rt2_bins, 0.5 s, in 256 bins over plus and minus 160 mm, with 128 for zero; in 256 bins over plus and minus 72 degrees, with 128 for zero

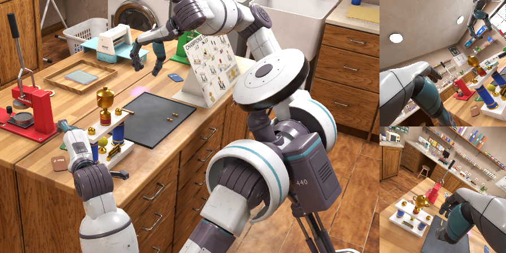R 595 47 360, 7 2 -100, 98 16 8, 40, tips 22 28 153, 34 89 154, 9 89 154. L 565 430 223, 69 -31 -66, -59 28 -76, 119, tips 21 14 152, 30 -130 154, 6 -130 154. Base. Camera -403 1302 1081, 47 -73 -51, -81 -58 8

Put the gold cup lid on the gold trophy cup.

0 123 121 128 128 128 128 167 128 128 128 128 128 128 128 128 128 128 128 128 128 128 128 0 128 128 128 128 128 128 128 128 128 128 128 128
